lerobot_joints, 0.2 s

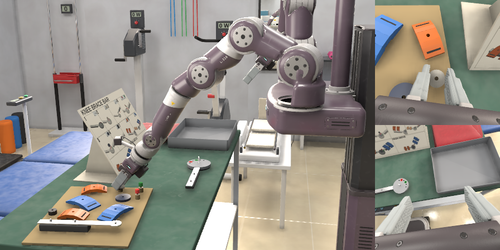R joints 80 8 23 130 77 40 30, 251 -443 315, 64 -1 -77, 0 -100 0, 94. L joints -11 62 56 29 9 -6 173, 628 78 38, 62 -11 -78, -16 -99 1, 29. Torso joints 851. Base. Camera 89 1379 614, 22 -94 -26, -98 -22 -2
{"right_j1.pos": 79.5, "right_j2.pos": 7.9, "right_j3.pos": 22.6, "right_j4.pos": 129.9, "right_j5.pos": 77.3, "right_j6.pos": 40.2, "right_j7.pos": 30.2, "right_grip.pos": 100, "left_j1.pos": -11.3, "left_j2.pos": 62.1, "left_j3.pos": 56.0, "left_j4.pos": 29.4, "left_j5.pos": 8.6, "left_j6.pos": -6.4, "left_j7.pos": 173.4, "left_grip.pos": 31, "t1.pos": 851.2, "forward.pos": 0.0, "left.pos": 0.0, "turn_left.pos": 0.0}

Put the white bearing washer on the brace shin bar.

{"right_j1.pos": 79.6, "right_j2.pos": 8.2, "right_j3.pos": 23.2, "right_j4.pos": 129.7, "right_j5.pos": 77.9, "right_j6.pos": 40.1, "right_j7.pos": 29.3, "right_grip.pos": 100, "left_j1.pos": -11.3, "left_j2.pos": 57.9, "left_j3.pos": 59.1, "left_j4.pos": 29.4, "left_j5.pos": 10.5, "left_j6.pos": -5.2, "left_j7.pos": 171.4, "left_grip.pos": 24, "t1.pos": 854.1, "forward.pos": -0.1, "left.pos": 0.0, "turn_left.pos": 0.0}
